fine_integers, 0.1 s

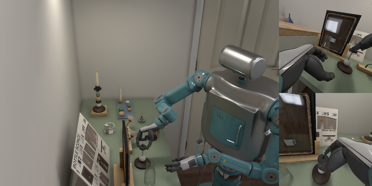R 520 -235 125, 48 29 -83, 51 -86 0, 21, tips 16 21 124, 15 72 125, 6 44 67. L 444 -91 66, 29 -82 -49, -96 -26 -12, 54, tips 15 -12 124, 21 -81 125, 4 -81 125. Base. Camera 1236 632 1068, -54 -69 -48, -79 61 2
51978,-23488,12507,-27598,-7573,-8458,2146,1569,2123,12410,1511,7154,12505,627,4383,6659,44437,-9126,6584,18072,-14815,11673,5372,1514,-1250,12414,2108,-8113,12516,422,-8129,12486,0,0,0

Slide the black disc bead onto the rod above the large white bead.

51980,-23486,9008,-27588,-7572,-8475,649,1579,2759,12313,1508,6573,12412,625,4384,6648,44458,-9149,6575,18072,-14818,11676,5374,1531,-1235,12414,2103,-8120,12512,420,-8137,12481,-5,-6,0
